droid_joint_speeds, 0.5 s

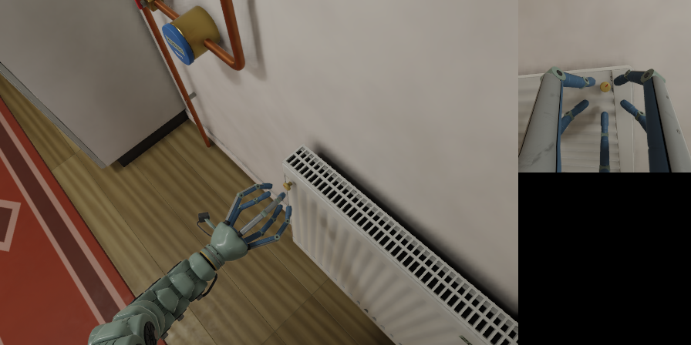R joints -53 35 3 12 64 -23 38, 702 308 717, 98 -17 -13, -9 -87 49, 61, tips 0 -37 191, 35 -11 192, 22 30 192, -22 30 192, -35 -11 192. Torso joints 49. Camera 438 48 1554, 32 36 -88, 57 -81 -12

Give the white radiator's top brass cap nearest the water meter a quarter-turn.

[0.00, 0.01, 0.00, -0.01, 0.00, 0.00, -0.03, 0.66, 0.000, 0.000, 0.000, 0.000, 0.000, 0.000, 0.000, 0.000, 0.000, 0.000, 0.000, 0.000, 0.000, 0.000, 0.000, 0.000]
